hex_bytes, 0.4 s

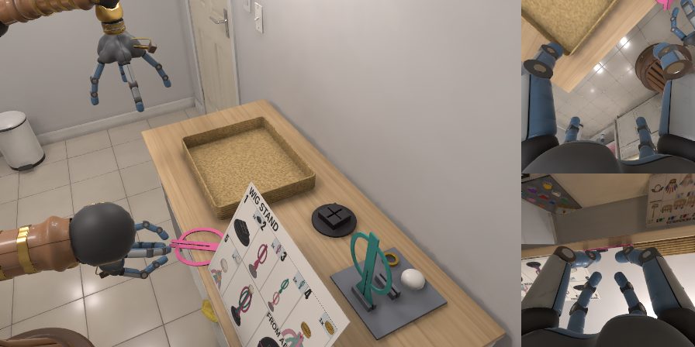R -320 841 701, 87 36 33, 5 -75 66, 44, tips 0 -32 179, 31 0 179, 0 31 179, -32 0 179. L -417 521 1053, 0 100 0, 44 0 -90, 195, tips 0 110 179, 110 0 179, 0 -110 179, -110 0 179. Base. Camera 1672, -3 63 77, 100 4 0

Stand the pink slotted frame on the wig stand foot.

86574681662573A724C6F800800800800800800800800800800800800800800800800800800000800800800800800800800800800800800800800800800
